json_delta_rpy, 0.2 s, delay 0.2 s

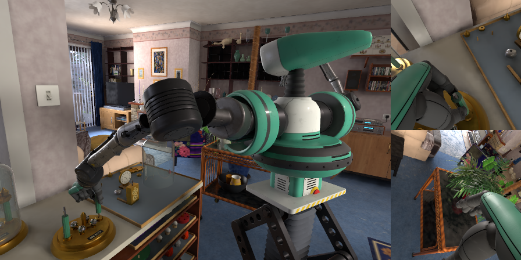R 380 -426 1332, 0 -1 -100, 100 -1 0, 96, tips 15 -12 123, 21 106 124, 4 106 125, -13 107 122, -28 104 102. L 294 602 921, 18 -30 -94, -85 -53 0, 4, tips 16 -33 124, 16 -58 126, 7 -45 63, -10 -43 56, -22 -42 51. Base. Camera -447 641 1332, 85 -48 -22, -48 -87 4

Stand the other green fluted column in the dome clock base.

{"left": {"position": {"x": -0.1, "y": 0.0, "z": -0.7}, "grip": 0.05, "thumb": {"thumb_x": -0.5, "thumb_y": 8.6, "thumb_z": 2.1}, "index": {"index_x": -1.0, "index_y": -8.8, "index_z": 2.2}}}
